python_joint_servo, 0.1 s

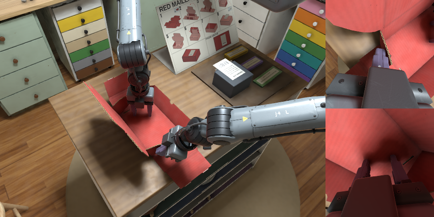R joints 72 11 -107 70 -65 -9 99, 485 -59 15, 0 0 -100, 78 -63 0, 50. L joints 65 45 -97 90 -31 -8 81, 542 148 57, 32 -45 -83, -72 -69 10, 0. Torso joints 712. Base. Camera 780 481 787, -37 -51 -78, -81 59 0
right.servo_j([1.265, 0.190, -1.873, 1.230, -1.140, -0.165, 1.732])
right.gripper.move(0.050)
left.servo_j([1.130, 0.784, -1.697, 1.576, -0.547, -0.139, 1.408])
left.gripper.move(0.000)
torso.move(0.712)
base.move(0.000, 0.000, 0.000)

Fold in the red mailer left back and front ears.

right.servo_j([1.253, 0.186, -1.880, 1.214, -1.124, -0.169, 1.724])
left.servo_j([1.127, 0.741, -1.712, 1.673, -0.551, -0.391, 1.445])
torso.move(0.711)
